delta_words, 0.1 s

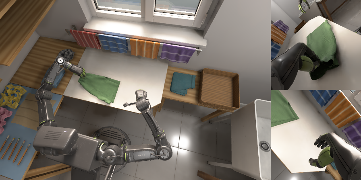R -37 951 329, -1 100 1, -9 -1 100, 50, tips 15 14 124, 21 79 125, 4 79 125, -12 80 122, -27 82 109. L -543 1030 575, 14 99 -5, -94 15 29, 0, tips 14 -39 124, 21 -49 125, 4 -50 126, -13 -47 121, -28 -49 109. Base. Camera 1887, -6 92 39, 100 7 0

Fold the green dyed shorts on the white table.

R right 0 close 1t500500500i500501500m499501500r500500500l500500500 L left 9 down 16 away 4 tipnear 1 ccw 1 tipright 3t507456472i497526485m501515491r500499500l500499500
